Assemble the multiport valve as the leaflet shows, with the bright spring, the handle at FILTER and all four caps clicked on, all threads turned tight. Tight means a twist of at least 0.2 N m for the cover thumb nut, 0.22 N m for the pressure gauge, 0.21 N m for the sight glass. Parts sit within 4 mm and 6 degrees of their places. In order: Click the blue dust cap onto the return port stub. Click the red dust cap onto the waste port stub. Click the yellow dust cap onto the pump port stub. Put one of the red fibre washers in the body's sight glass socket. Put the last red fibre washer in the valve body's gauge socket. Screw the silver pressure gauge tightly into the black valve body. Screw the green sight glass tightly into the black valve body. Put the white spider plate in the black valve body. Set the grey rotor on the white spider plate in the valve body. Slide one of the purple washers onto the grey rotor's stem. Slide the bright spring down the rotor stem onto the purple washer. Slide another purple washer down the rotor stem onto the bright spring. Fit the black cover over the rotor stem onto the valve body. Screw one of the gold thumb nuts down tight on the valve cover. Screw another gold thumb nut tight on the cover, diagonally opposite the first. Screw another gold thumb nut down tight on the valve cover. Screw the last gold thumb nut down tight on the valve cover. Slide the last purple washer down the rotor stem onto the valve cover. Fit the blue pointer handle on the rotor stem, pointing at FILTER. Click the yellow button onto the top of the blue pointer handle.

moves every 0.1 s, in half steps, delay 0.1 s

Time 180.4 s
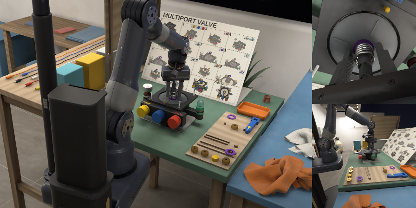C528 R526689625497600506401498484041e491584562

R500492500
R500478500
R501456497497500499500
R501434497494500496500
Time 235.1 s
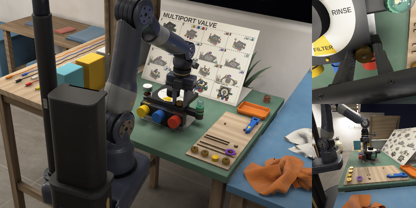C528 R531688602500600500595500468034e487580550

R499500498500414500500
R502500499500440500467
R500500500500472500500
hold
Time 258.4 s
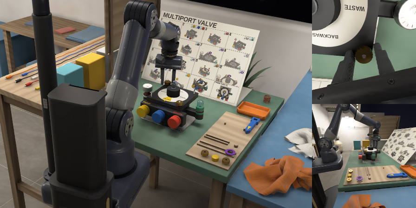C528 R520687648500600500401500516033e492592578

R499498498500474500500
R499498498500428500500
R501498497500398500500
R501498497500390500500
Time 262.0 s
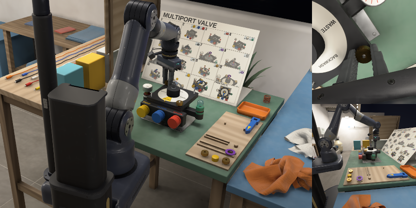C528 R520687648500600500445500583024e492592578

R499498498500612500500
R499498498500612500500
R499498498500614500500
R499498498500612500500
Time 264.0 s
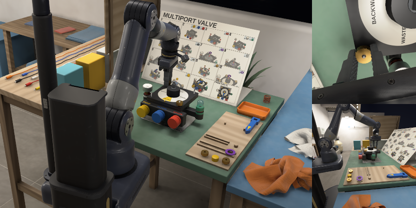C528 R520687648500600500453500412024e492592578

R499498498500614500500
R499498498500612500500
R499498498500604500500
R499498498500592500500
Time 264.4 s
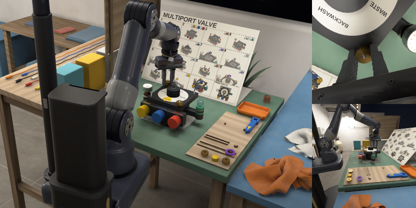C528 R520687648500600500403500477024e492592578

R499498498500564500500
R499498498500530500500
hold
hold
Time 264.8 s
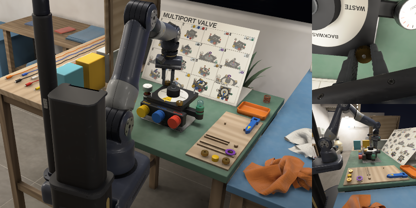C528 R520687648500600500401500516024e492592578

R499498498500498500510
R499498498500498500509
R499498498500500500500
hold
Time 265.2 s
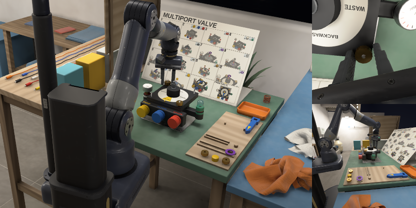C528 R520687648500600500401500515033e492592578

R501500497500492500500
R501500497500452500500
R501498497500412500500
R499498498500392500500
R499498498500390500500
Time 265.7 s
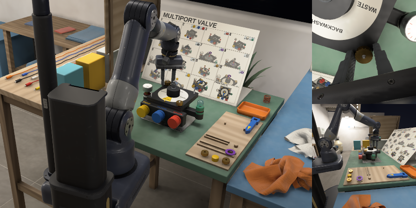C528 R520687647500600500402500480033e492592578

R499500498501388502500
R502500499501388502500
R502498499500388500500
R499498498500386500500
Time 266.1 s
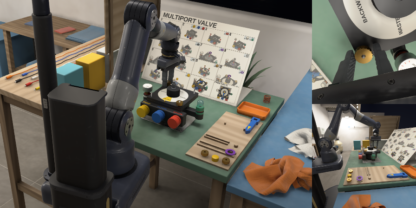C528 R520687648500600500449500414033e492592578

R499498498500388500500
R501498497500388500500
R499498498501388502500
R499500498501388502500
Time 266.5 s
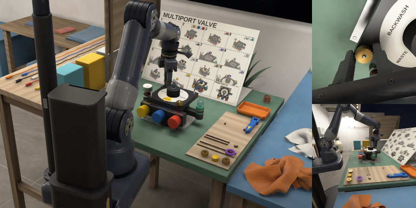C528 R520687648500600499531499405033e492592578

R501500497500388500500
R501498497500390500500
R499498498500388500500
R499498498502386499500
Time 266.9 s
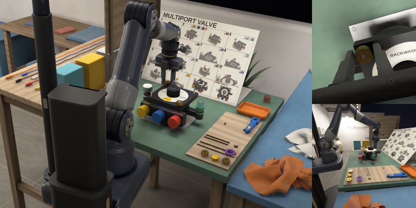C528 R520687647500600499591500459033e492592578

R499500498502388499500
R499500498500388500500
R501500497498388501500
R502498499500388500500
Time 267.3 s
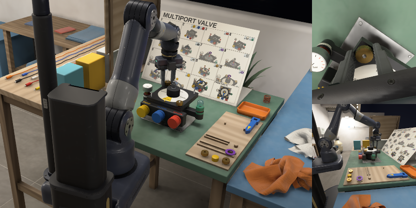C528 R520687647500600500591500542033e492592578

R500498500500390500500
R499498498500388500500
R499498498500386500500
R501498497502390499500
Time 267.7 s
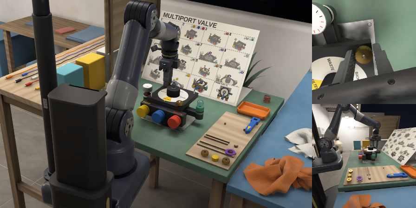C528 R520687648500600499528501596033e492592578

R499498498500390500500
R499500498500390500500
R500500500501400502500
R501498497501422502467
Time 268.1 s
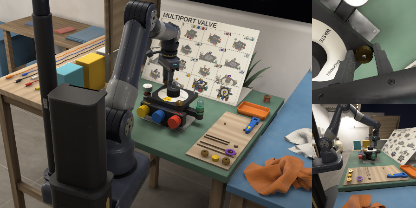C528 R520687648500600500447500585033e492592578

R501498497500454500500
hold
hold
R499500498500508500500
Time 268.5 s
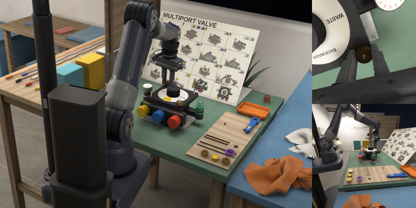C528 R520687647500600500420500560026e492592578

R499500498500546500500
R499500498500590500500
R499500498500608500500
R499500498500610500500
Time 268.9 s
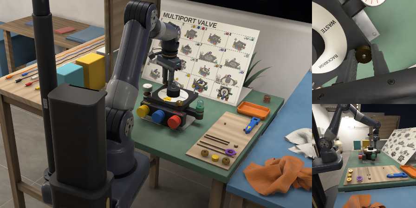C528 R520687647500600500445500583026e492592578

R499500498500612500500
R501500497500612500500
R501500497500612500500
R501500497500612500500
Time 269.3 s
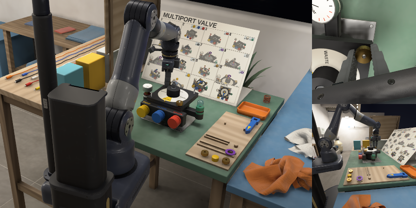C528 R520687648500600500525500597026e492592578

R499500498500614500500
R499500498498614501500
R499500498498612501500
R499500498498610501500
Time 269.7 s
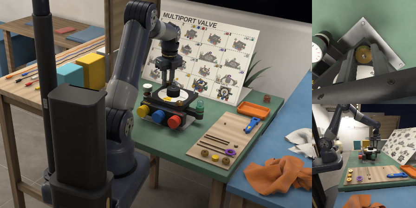C528 R520687648500600500590500544026e492592578

R499500498500612500500
R499500498500612500500
R499500498500612500500
R499500498500612500500
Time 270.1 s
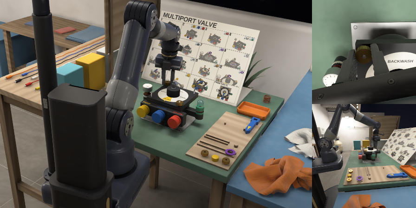C528 R520687648500600500593500463026e492592578

R499500498500614500500
R499500498500614500500
R499500498500612500500
R499500498500610500500
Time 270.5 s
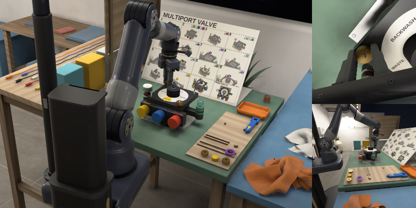C528 R521687648500600500533500406026e492592578

R499500498500614500500
R499500498500612500500
R499500498500612500500
R499500498500610500500
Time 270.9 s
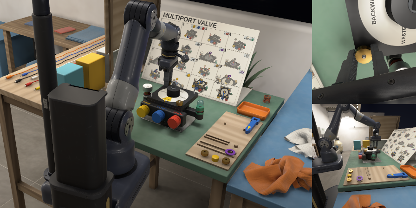C528 R521687647500600500452500413026e492592578

R499500498500612500500
R499500498500610500500
R499500498500598500500
R499500498500580500500
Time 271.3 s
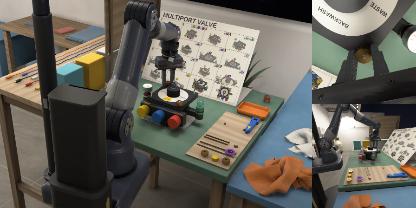C528 R520687647500600500403500477026e492592578

R499500498500548500500
R499498498500518500500
hold
hold
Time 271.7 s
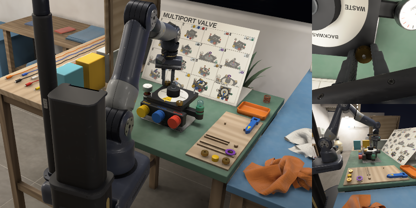C528 R520687647500600500401500515026e492592578

R499498498500500500510
R499498498500500500507
hold
hold
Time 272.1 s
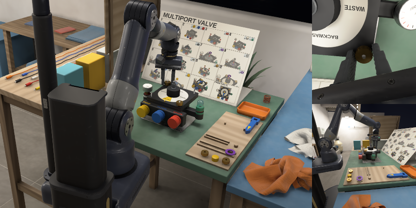C528 R520687647500600500401500516033e492592578

R502500499500492500500
R502500499500456500500
R499500498500416500500
R499498498500398500500
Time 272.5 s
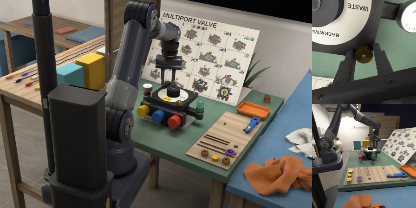C528 R521688648500600500400500501033e492592578

R499498498500396500500
R501498497501396502500
R501498497501396502500
R501498497500396500500
